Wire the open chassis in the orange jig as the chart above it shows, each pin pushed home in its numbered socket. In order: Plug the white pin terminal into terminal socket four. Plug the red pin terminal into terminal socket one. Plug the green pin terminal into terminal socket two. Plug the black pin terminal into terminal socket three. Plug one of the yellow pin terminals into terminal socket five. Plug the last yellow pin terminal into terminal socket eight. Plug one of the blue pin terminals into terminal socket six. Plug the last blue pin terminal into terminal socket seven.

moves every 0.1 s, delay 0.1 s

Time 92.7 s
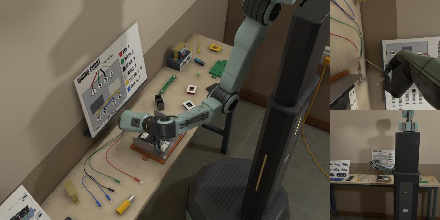C547 R461832543492566574401483504000t515548628i526559630m508554576r486552568e558812559

R490517476499498499500t509518490i503485489
R500518470t510519489i504485488
R510517466499499499500i503484488m500500501
R518520464498499498500t510519488
R523524465497499498500t510520488i504483487
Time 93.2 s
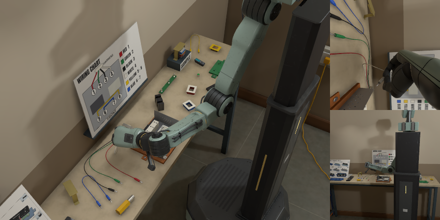C547 R463842526493567573401486503000t516549628i526558630m508554576r486552568e555808550

R526525467497499498500
R527525470498499497500t510521487i504482486
R526525478498499497500
R525524487t510522486i504482485
R521522493499500498500m500500499
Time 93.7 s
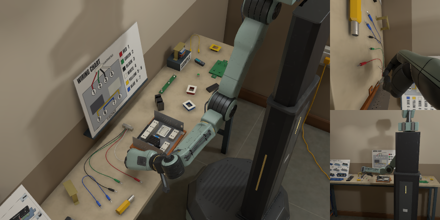C547 R476855512494570571401490502000t516549628i526558630m508554577r486552568e559806544

R515518495
R508514497
R503512499t510520487i504482486
R500509500t509518489i503484488r500500499
R499508500t508515492i502488491m500501499r500501498
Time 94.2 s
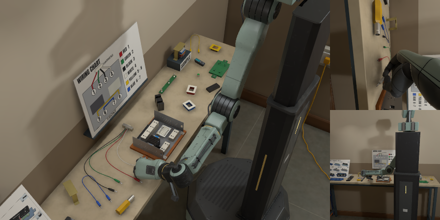C547 R481864510495570571400491502000t516549628i526558630m508554576r486552568e560806543

R500506500t508511495i502491494
R500505500t508512494i502490493
R501505501t508511495i502491494m500499501r500499501
R501506501t508508496i501493495m500499503r500499503
Rt508505498i501496497m500498505r501498505
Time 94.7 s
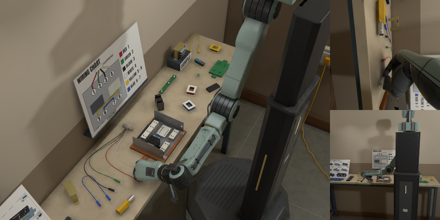C547 R481866510495571571400491502000t515549628i526559630m508554575r486552566e560806543

Rt507504499m500499506r501498505
Rt506505498m500499505r500498505
Ri500495497m500500504
Rt508506498r500500502
Ri501494496
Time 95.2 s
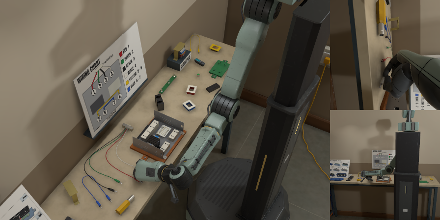C547 R481866510495571570400491502000t515549628i527559630m508553583r486549573e560806543

hold
Rt507508497i500493496
hold
Rt508509496i501492495m500500499
Rt508508496r500500499
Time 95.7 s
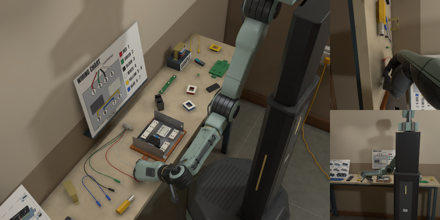C547 R481866510495571570400491502000t515549628i526559630m508553584r487549574e560806543

R500504502t508507497i501494496r500500499
R499502501t506501498i500502498m500500502r500499502
R499501501t505493500i499511500r500499505
Rt504490501i498514501m499501504r500499506
R500498500t505489503i498515503m499500503
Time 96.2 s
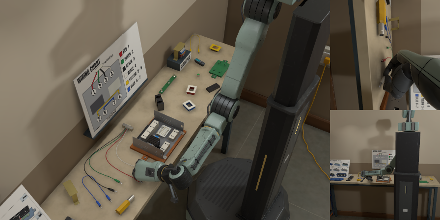C547 R481866510495571570400491502000t516546626i525565628m508553585r487548578e559806542

R500495501t507490503i498514503
R500490501t507495502i499506501m500500502
R500485501t503500500i500499500m500500502
R500486500499500500500
R500493500
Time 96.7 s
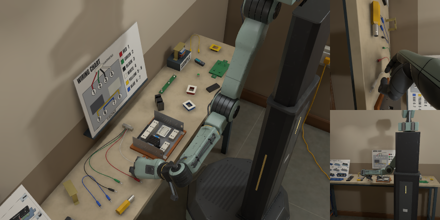C547 R481860510495571570400491502007t523538629i524575631m508553589r487548579e560807544

Rm500500501
hold
hold
hold
hold
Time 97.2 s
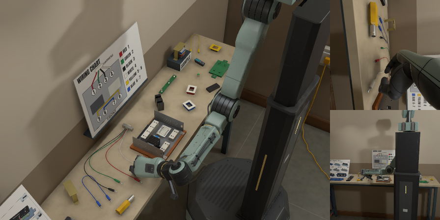C547 R481860510495571570400491502006t523538629i524574631m508553589r487548579e560806544

hold
hold
hold
hold
hold
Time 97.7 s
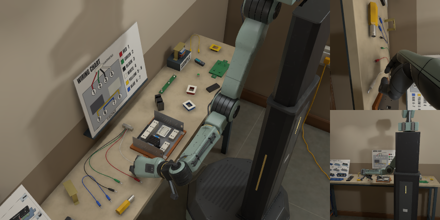C547 R481860510495571570400491502006t523538629i524574631m508553589r487548579e560806544

hold
hold
hold
hold
hold
